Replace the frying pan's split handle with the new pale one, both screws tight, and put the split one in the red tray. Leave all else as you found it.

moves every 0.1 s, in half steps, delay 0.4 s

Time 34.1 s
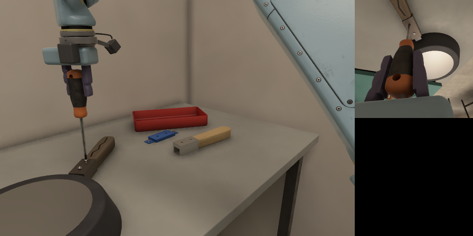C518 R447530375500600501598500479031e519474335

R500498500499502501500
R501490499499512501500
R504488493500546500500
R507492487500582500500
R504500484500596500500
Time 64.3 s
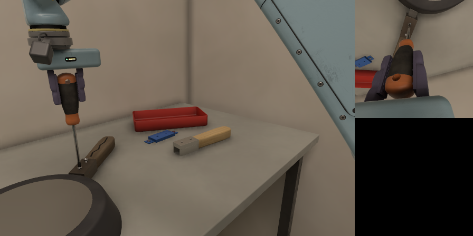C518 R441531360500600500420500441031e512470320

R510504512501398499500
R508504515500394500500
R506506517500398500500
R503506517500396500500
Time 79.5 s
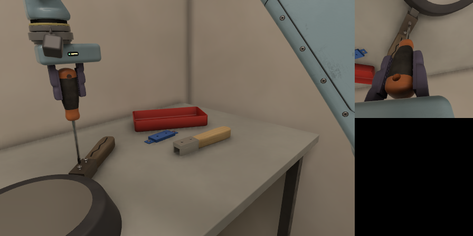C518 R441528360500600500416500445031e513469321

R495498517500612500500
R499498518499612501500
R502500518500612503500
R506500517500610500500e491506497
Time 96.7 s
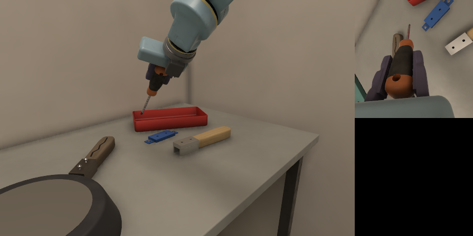C518 R488526397462569561592532521031e554454309

R598510565525482496500e511506527
R600512566522482494500
R601512565518484490500
R602512563512482487500
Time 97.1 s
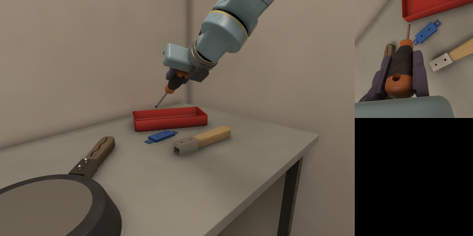C518 R500527405457559568590528533031e555454308

R601514562507480484500
R599516561502480483500
R602518563499480483500
R601518562495480482500
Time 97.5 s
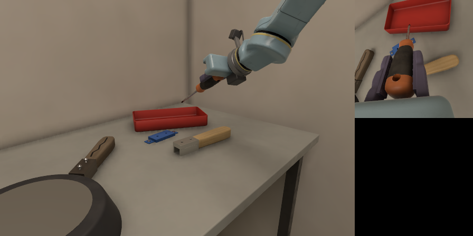C518 R523530419450551570586516549031e559456316

R594522558495482482500
R585532550494484483500
R558548535495488490500
R526560516498494496500
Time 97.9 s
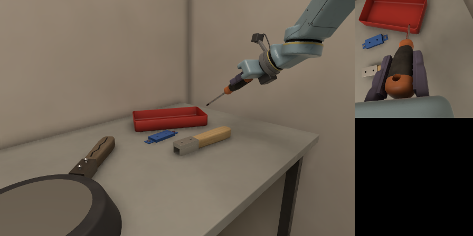C518 R545534433447557563578505562031e568461328

R504550504
R499522499
hold
hold
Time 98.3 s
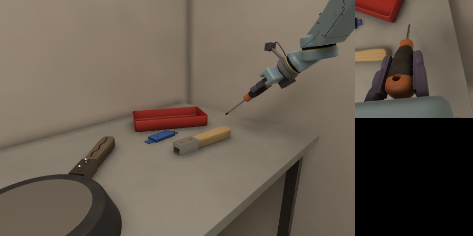C518 R560542442446564555571500570031e575469341

R501502499
R505520494
R511538491
R517546485
R519554480
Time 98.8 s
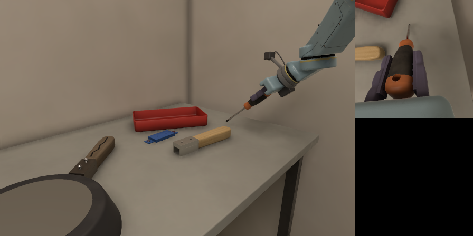C518 R560547442446564555571500570031e576472344

R518556481e523514511
R516554483
R517554485
R512556487
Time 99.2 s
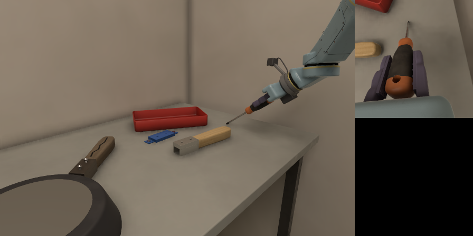C518 R563553440446563556571500570032e579473345

R508548491
R505538494
R504530496
R503528497
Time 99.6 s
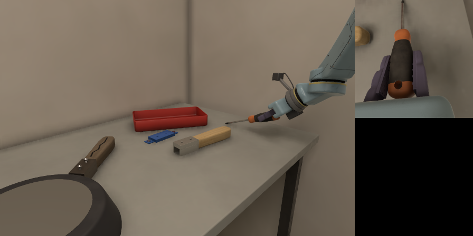C518 R566564436446563555571500570032e584477348

R501516499
hold
hold
R500502500497500497515
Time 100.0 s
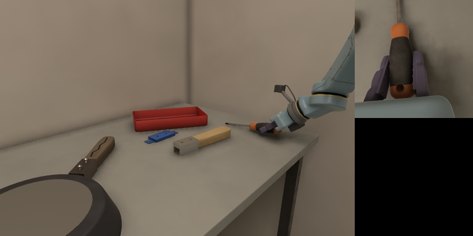C518 R568572435446563556571500570032e588480351

R500500500
R501498501
R501490501
R507468498
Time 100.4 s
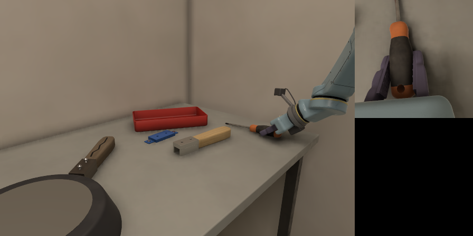C518 R568574434446563555571500570031e588481351

R505446491500498497472
R482444478498492493500
R454458465497486489500
R424474453495480485500
